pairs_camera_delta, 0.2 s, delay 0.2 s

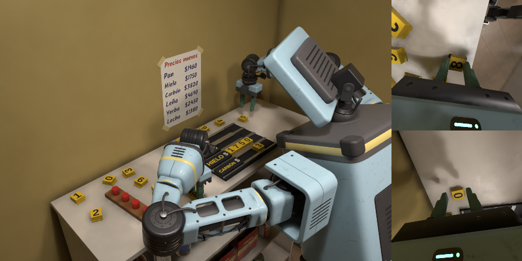R 238 -110 1532, 0 85 52, 74 35 -57, 44. L 0 208 1093, 2 86 52, 59 40 -70, 33. Base. Camera 766, -1 -85 -52

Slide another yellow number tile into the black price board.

R: position x=+0 y=+0 z=+0 | L: position x=+5 y=-22 z=-6 rotation rx=+0.0 ry=+0.0 rz=+0.1 grip=-9 | base forward=+0 left=+0 turn_left=+0.0
